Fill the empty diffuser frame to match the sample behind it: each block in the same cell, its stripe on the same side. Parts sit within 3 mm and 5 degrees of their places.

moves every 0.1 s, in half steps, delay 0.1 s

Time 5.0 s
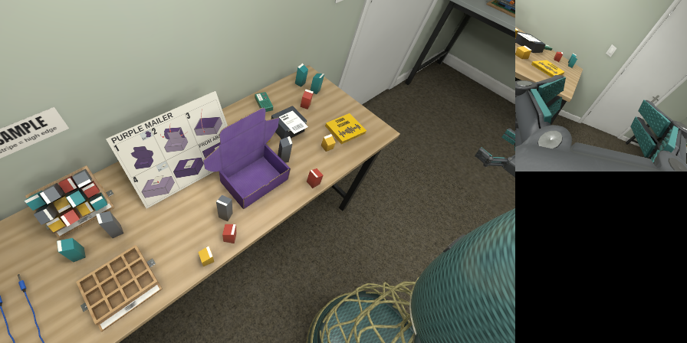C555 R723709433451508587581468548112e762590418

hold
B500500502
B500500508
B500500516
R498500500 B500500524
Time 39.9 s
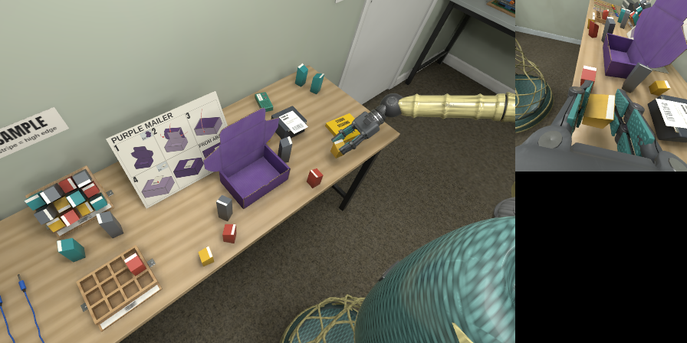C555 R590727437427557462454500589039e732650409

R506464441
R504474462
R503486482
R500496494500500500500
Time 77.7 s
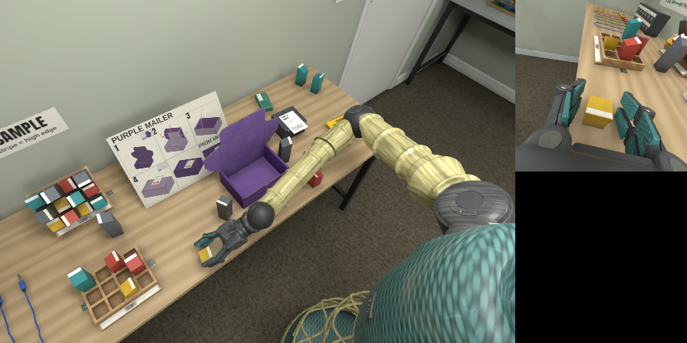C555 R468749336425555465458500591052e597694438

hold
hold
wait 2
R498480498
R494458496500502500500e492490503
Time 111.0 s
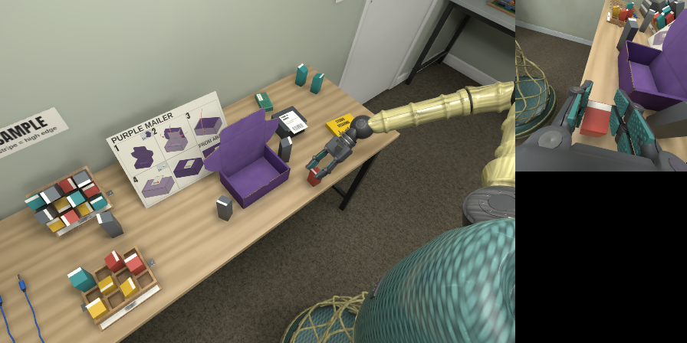C555 R564737414434559454444501583039e707644425

R426464449
R416470441
R414474439
R414476437500498502500e434550530
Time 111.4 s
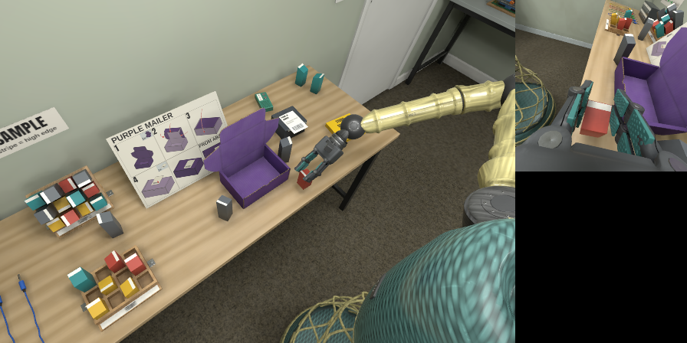C555 R550729404434560454444501583039e699648430

R412476436
R403474430
R404474434500500500500
R412476438
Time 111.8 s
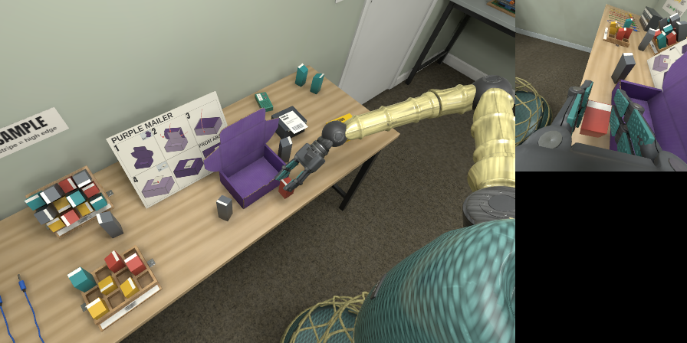C555 R531724391435560453443501582039e684658437

R414476435
R414476435500500502500e401532522
R412478438e397534517
R414478437500498500500e393532513
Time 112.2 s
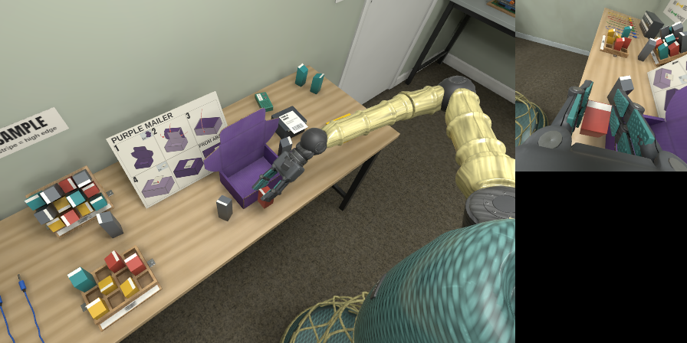C555 R512719377435560453442501582039e662665443

R412480438e388528509
R412486438e388528503
R412488438e388528497
R412492438e387528491
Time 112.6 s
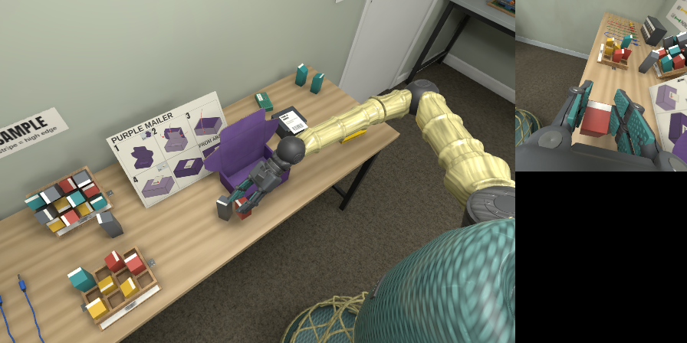C555 R493715364436560452441501581039e638672445

R412494436498500502500e387526485
R410496438e391524481
R410496438500498500500e388524475
R412496438e390520469
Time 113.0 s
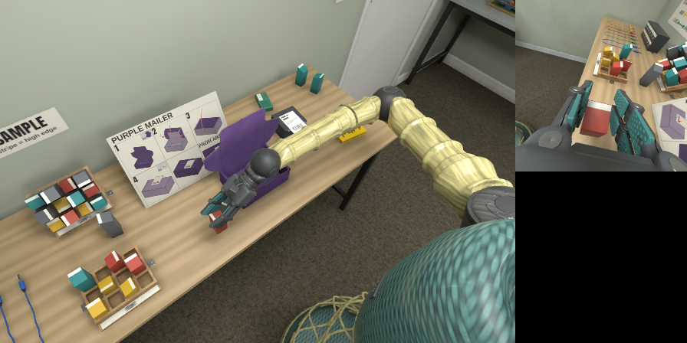C555 R474714350435559452441502581039e613677442

R412496436e393518465
R412496438e395516461
R412496438e399516456
R412496440e403510454
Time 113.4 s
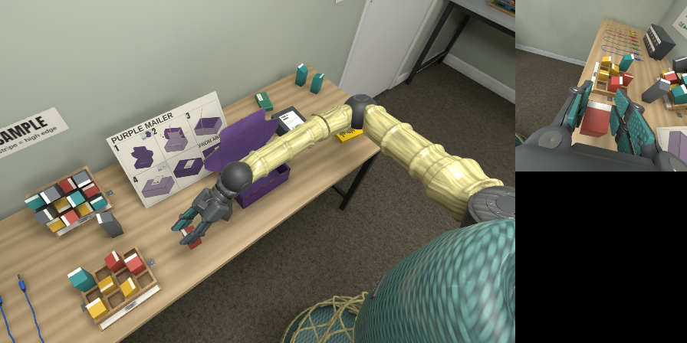C555 R454713337436560451440502580039e589681435

R412496438e405506450
R412496438e406504446
R410496438500498502500e408502442
R410498440e412500440
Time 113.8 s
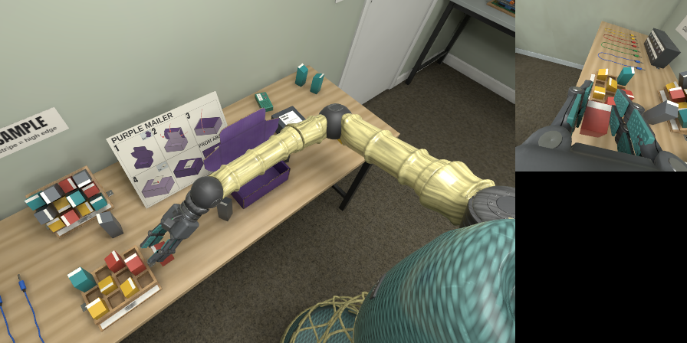C555 R435712323436560451440502580039e568682424

R412498440e416500435
R412500440e417498431
R414506439e421500427
R418516443500500500500e429504426
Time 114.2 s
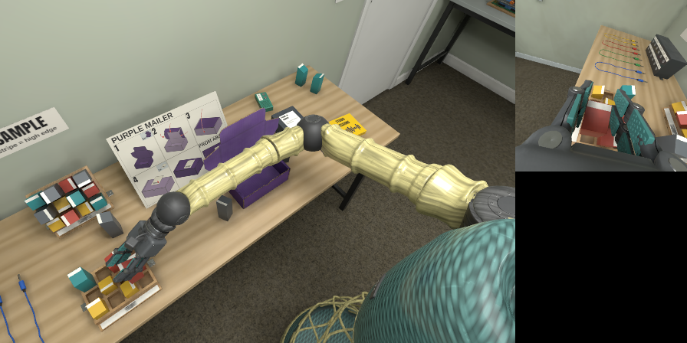C555 R415712309437559450439502579039e549682410

R431528454e444510434
R450536467e463516448
R473534482e482520467
R490528495
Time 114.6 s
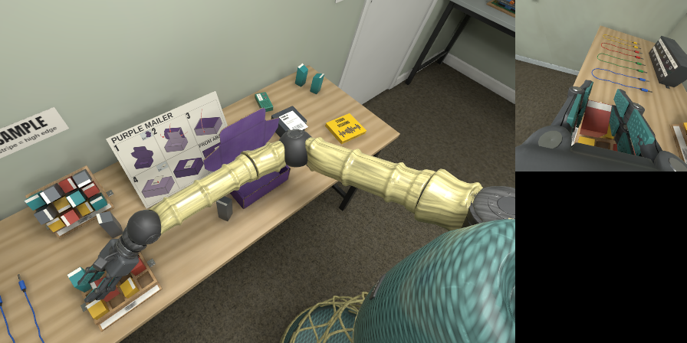C555 R400717299437559450439502579039e536683395

R498520502
R500512502
hold
R500502500
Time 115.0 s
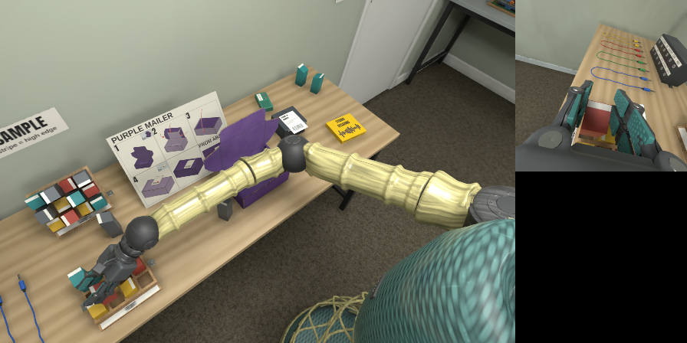C555 R399721298437559450439502579039e536686393

hold
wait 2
R502498502
R502510500502500500500
R504534498
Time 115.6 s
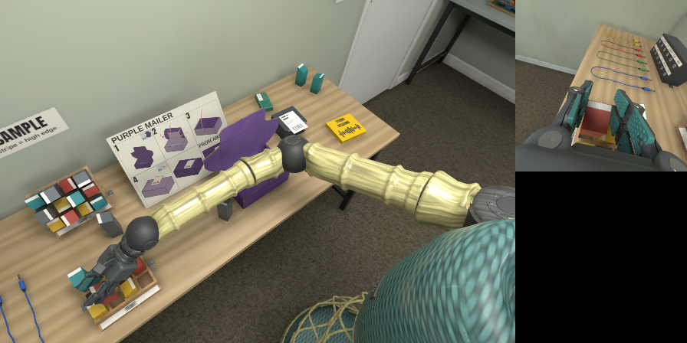C555 R399722298437559450439502579039e536686393

R504544498502502500500
R502538500
R500526500
R500514498
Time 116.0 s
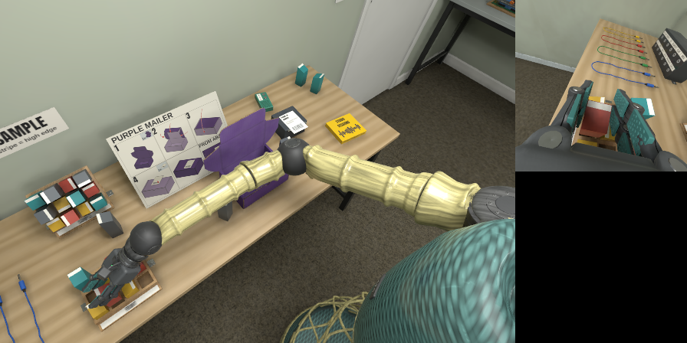C555 R399729298436560452440500580039e537689392

R500506498
hold
hold
hold
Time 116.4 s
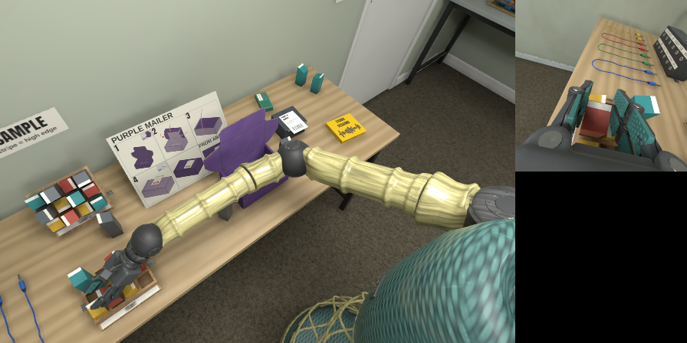C555 R399731298436560452440500580039e537690392

hold
hold
R500498502
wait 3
R500508500
R500516500
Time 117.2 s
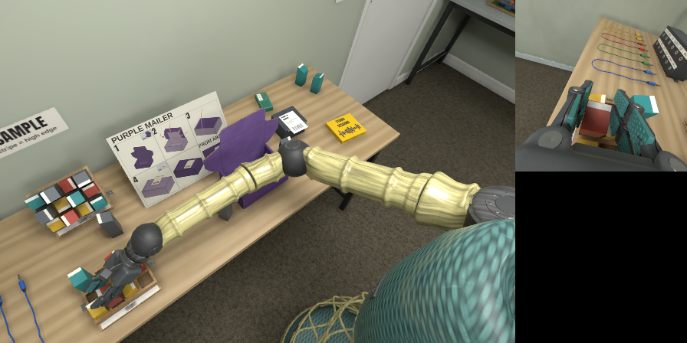C555 R399731298436560452440500580039e537690392

R500518500
R500516500
R500516500e504514496
R500520502
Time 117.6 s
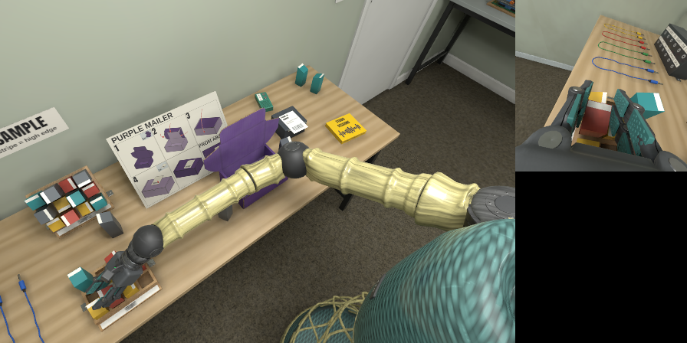C555 R399735298436560451440501580039e537691391

R500520502
R500518502
hold
hold
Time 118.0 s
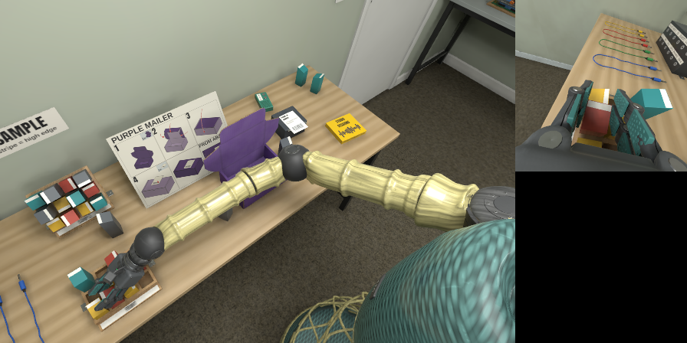C555 R399739298436560451440501580039e537694390

R500500500
hold
R500500500500500500510
R500500502500500500508
hold
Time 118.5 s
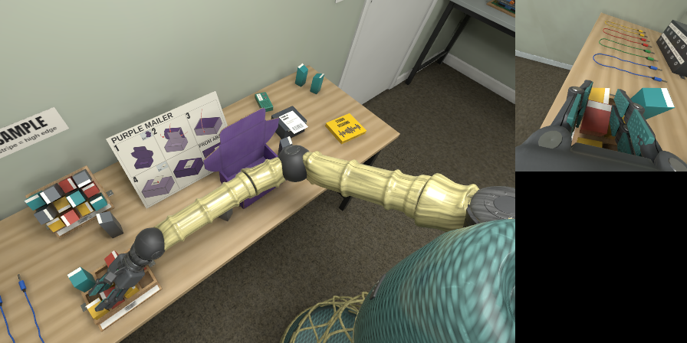C555 R399739298436560451440501580044e537694390

hold
R500498500
R500480500
R502456502
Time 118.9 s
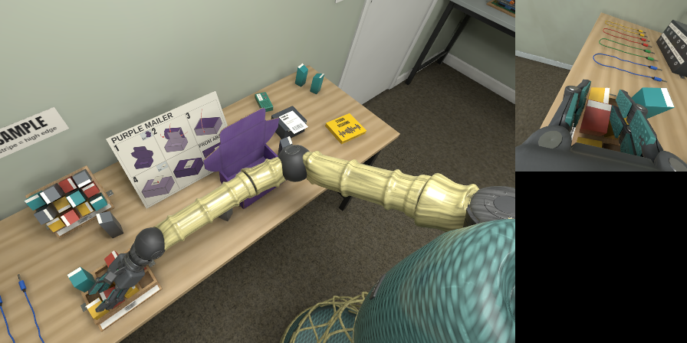C555 R399739298436560451440501580046e538694390

R515438515500502500500
R532436532500504500507e525476544
R552448555500504500500e546486561
R567468570500504500500e565492574
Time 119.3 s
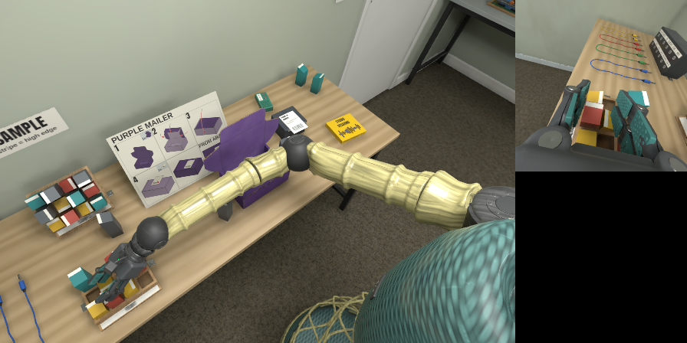C555 R404726303435560453442501581051e540689397

R575478579500506500500e575496577
R575480579500506500500e581494575
R577482579500504500500e583492571
R577482579500504500500e587492567
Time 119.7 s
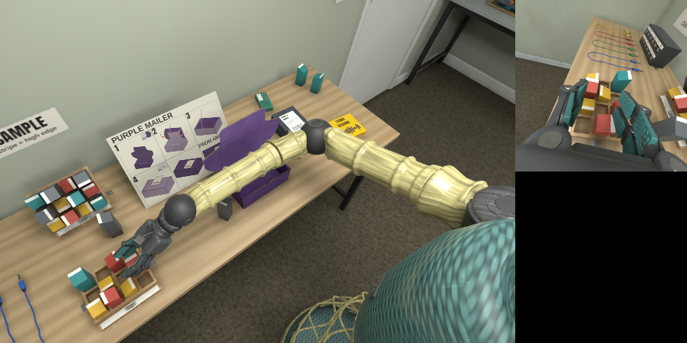C555 R420721320433560456445500584054e555687412

R577482579498506500500e588490562
R575482579498506500500e590484560
R575482579500506500500e592484556
R575480579500506500500e594480552
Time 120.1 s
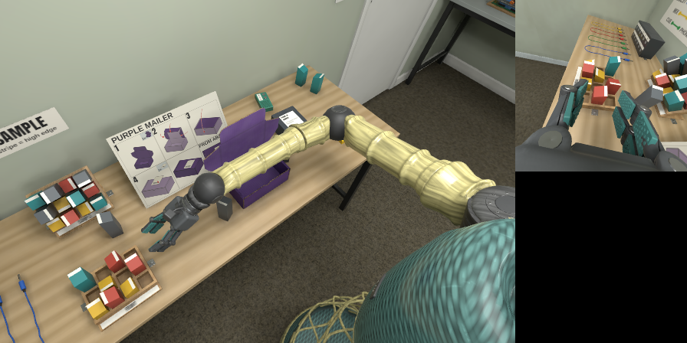C555 R436717337430559459449500586054e574685426

R575482579500504500500e597480548
R577482581500504500500e599476544
R577482579498506498500e601474540
R575480581498506498500e603472535
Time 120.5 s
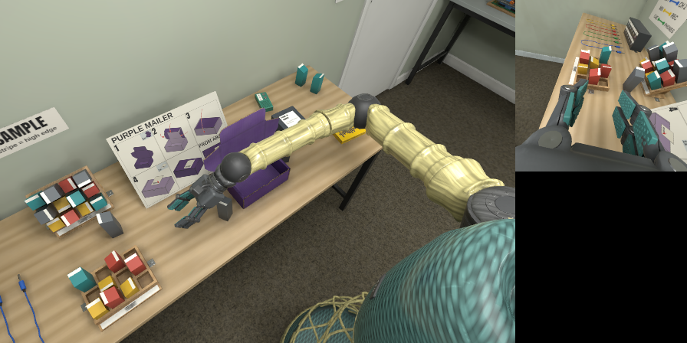C555 R453712355428559462453500588054e595681437

R575482581500506500500e606470531
R575482579500506500500e604468525
R575482579500506500500e603468519
R575482581500506500500e605466515
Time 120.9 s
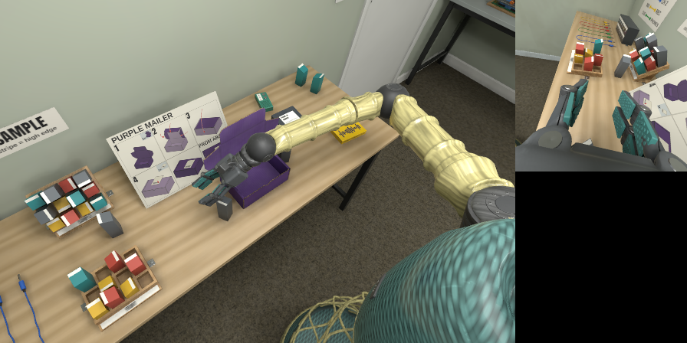C555 R469708372426558466458500591054e618675443

R575482579500504500500e607464511
R577480579500504500500e607464505
R575480581500506500500e604466499
R575482579500506500500e604464495
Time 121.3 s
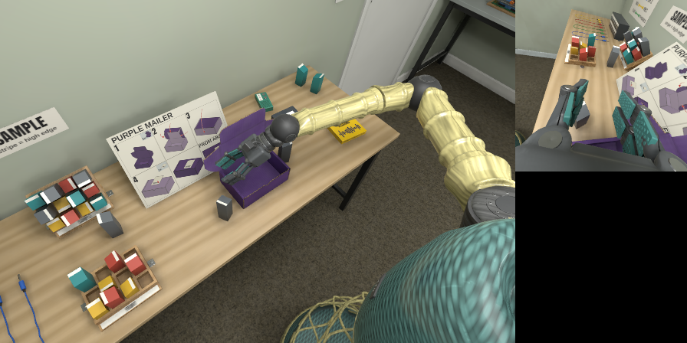C555 R486704390425558469462500592054e641667446

R575482579500506500500e598464490
R575480581500506500500e599464486
R575480579500506500500e597466482
R575482579500506500500e593468478
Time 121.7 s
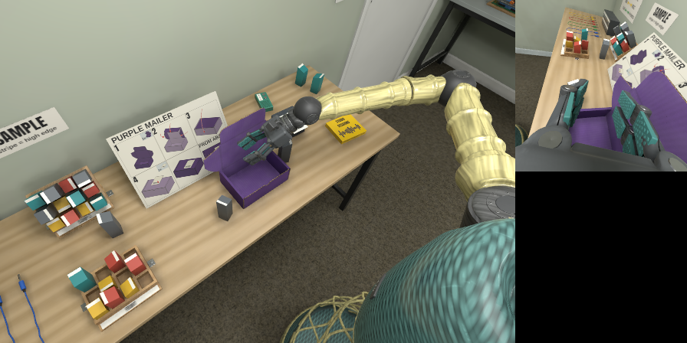C555 R503700407423558472466500594054e663659444

R575482579500506498500e585472474
R573482579500506498500
R573486579500506500500
R575492579500506500500
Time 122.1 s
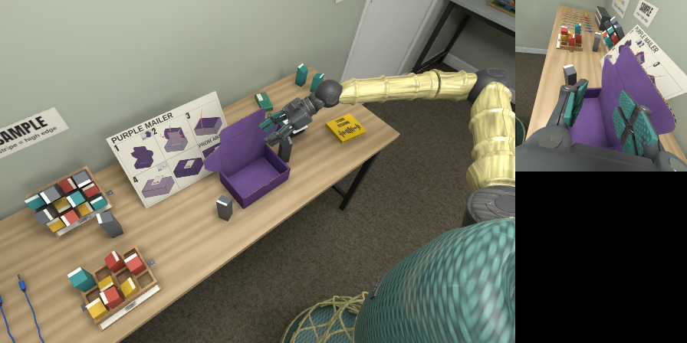C555 R519696425422558476471500596054e682653438

R575502579500506500500
R571516576500506500500
R558532562502506500500
R541542543
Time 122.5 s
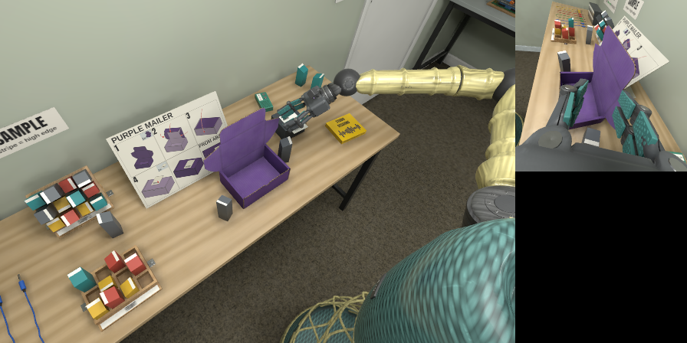C555 R535697442421557479475500597054e697646432

R519540521500502500500
R506530506
R502520498
R500510498
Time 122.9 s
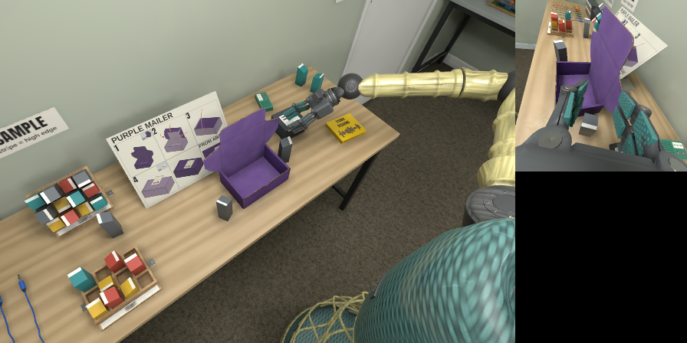C555 R539705446420557480476500597054e700646430

R498504498
hold
R498498498
hold
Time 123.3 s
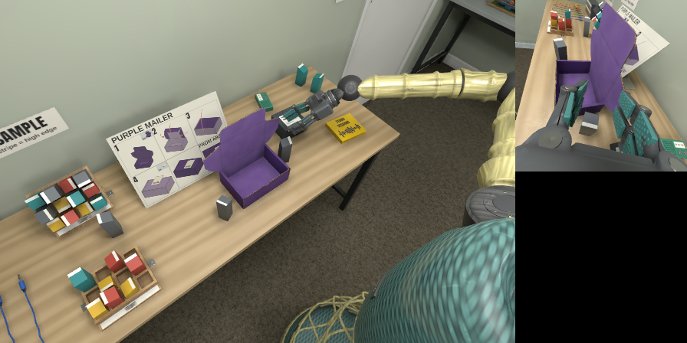C555 R539706446420557481476500597054e699646430

hold
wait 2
R498498496
hold
hold
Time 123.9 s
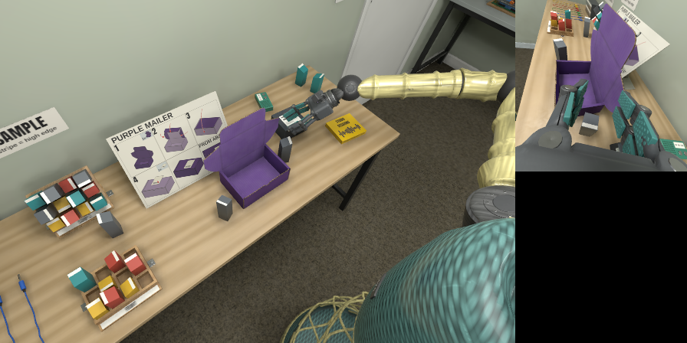C555 R539706445420557481476500597054e699646430

R500500498
hold
R500512500
R502532500
R502550498
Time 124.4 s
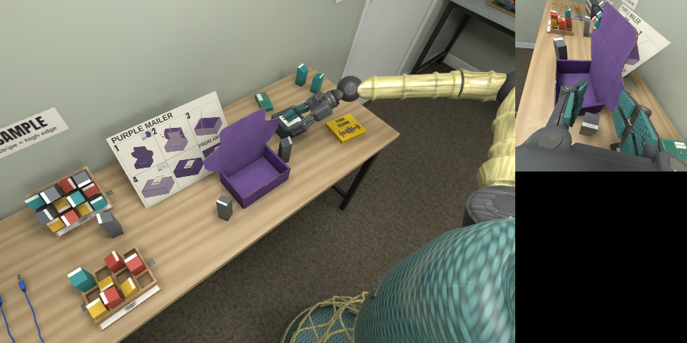C555 R539708446420557481476500597054e699646430

R502564500498502498500
R502566500
R502562500
R502552498
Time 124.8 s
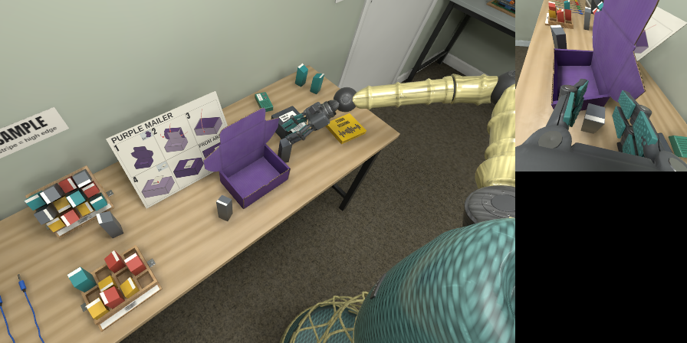C555 R539721446420557480477501597054e697649432

R502546498
R500538498e492516503
R500532500e494516502
R502522498
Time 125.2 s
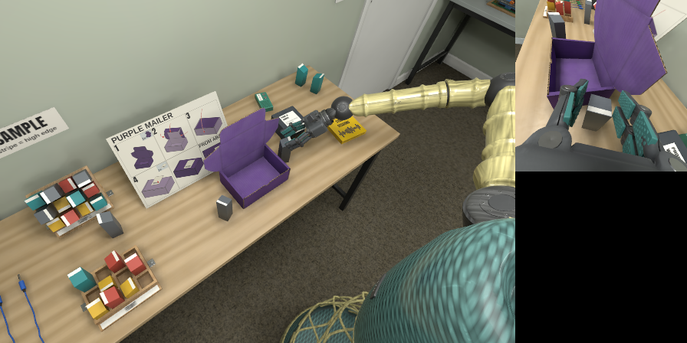C555 R540731446420557480477501597054e694652433

R500506500
R498500498
hold
R498498498500500500476
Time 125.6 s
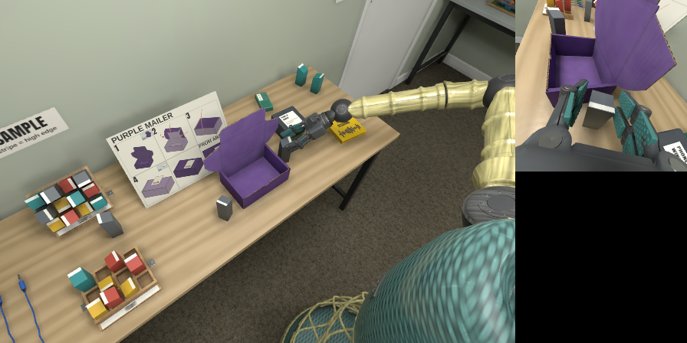C555 R540733446420557481477501597054e694653433

R500498500
hold
hold
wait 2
R500478498
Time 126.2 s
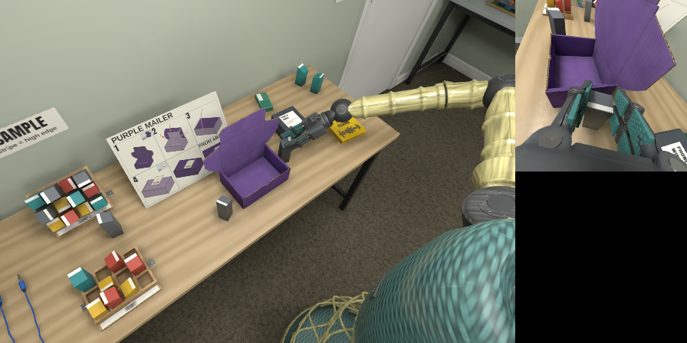C555 R540733446420557481477501597039e694653433

R500454498
R500430498
R498414498
R498400498
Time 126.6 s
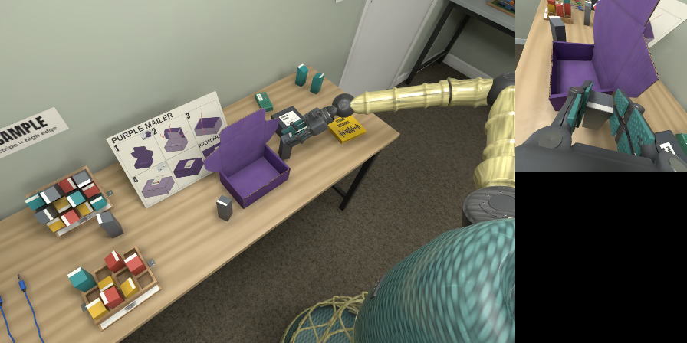C555 R540725446420557481477501597039e696650432

R493396492
R470412472500498502500
R442436448498494502500
R423462431498494500500
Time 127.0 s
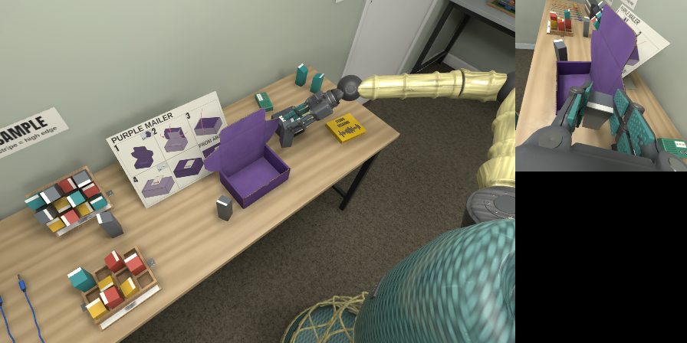C555 R537704443420557480477501597039e699646431

R421478427500494500500e440530528
R421484423500494500500e432532531
R421488423500494500500
R417484425500492502500
